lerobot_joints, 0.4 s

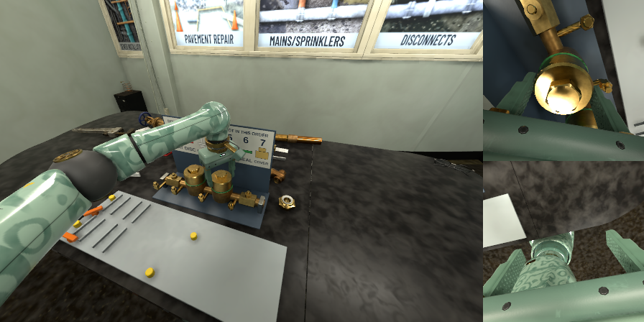R joints 160 61 -95 116 -112 157 -168, 339 -285 408, 0 -1 -100, -25 -97 0, 110. L joints 98 17 -78 64 119 -118 -53, 638 119 116, 1 0 -100, -65 76 -1, 72. Torso joints 201. Base. Head 6 36. Camera 216 9 499, 80 8 -59, 10 -100 0
{"right_j1.pos": 160.4, "right_j2.pos": 61.3, "right_j3.pos": -94.6, "right_j4.pos": 115.8, "right_j5.pos": -111.6, "right_j6.pos": 156.7, "right_j7.pos": -168.4, "right_grip.pos": 100, "left_j1.pos": 98.3, "left_j2.pos": 17.2, "left_j3.pos": -78.2, "left_j4.pos": 64.5, "left_j5.pos": 119.5, "left_j6.pos": -117.7, "left_j7.pos": -53.4, "left_grip.pos": 66, "t1.pos": 201.4, "forward.pos": 0.0, "left.pos": 0.0, "turn_left.pos": 0.0, "pan.pos": 5.7, "tilt.pos": 36.0}

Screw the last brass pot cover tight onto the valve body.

{"right_j1.pos": 160.3, "right_j2.pos": 61.3, "right_j3.pos": -94.6, "right_j4.pos": 115.8, "right_j5.pos": -111.6, "right_j6.pos": 156.6, "right_j7.pos": -168.5, "right_grip.pos": 100, "left_j1.pos": 98.0, "left_j2.pos": 16.2, "left_j3.pos": -77.6, "left_j4.pos": 62.7, "left_j5.pos": 120.2, "left_j6.pos": -119.4, "left_j7.pos": -58.8, "left_grip.pos": 55, "t1.pos": 201.4, "forward.pos": 0.0, "left.pos": -0.1, "turn_left.pos": 0.0, "pan.pos": 5.6, "tilt.pos": 36.0}
